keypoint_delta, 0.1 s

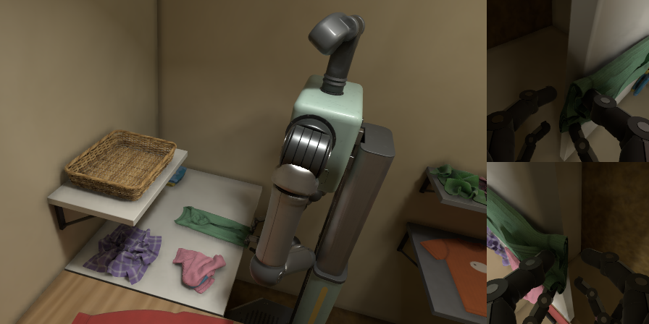R 190 1032 1052, -72 66 -22, 69 71 -16, 25, tips 0 -22 145, 23 102 129, 0 21 146, -23 100 131. L 162 1031 973, -55 65 52, -68 -71 17, 23, tips 0 22 145, 23 -102 129, 0 -18 147, -23 -102 129. Base. Camera 1833, 7 53 84, 99 -13 0

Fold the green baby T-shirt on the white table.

R498497500507509499496497502t500505500i500500501m500496500r500503497 L500498500506507499494494502t500495500i500500500m500505500r500500500 B500500500
